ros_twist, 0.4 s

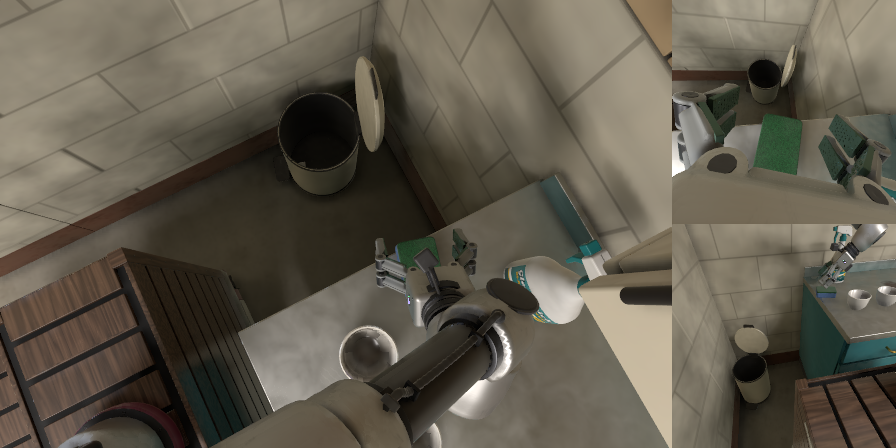R 826 13 942, 21 61 -77, 94 -33 -1, 107. Camera 681 -1 1664, 6 14 -99, 89 -45 -1

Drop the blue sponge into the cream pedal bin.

twist: {linear: {x: -0.017, y: -0.078, z: 0.030}, angular: {x: -0.01, y: 0.00, z: 0.11}}
gripper: {position: 0.107}
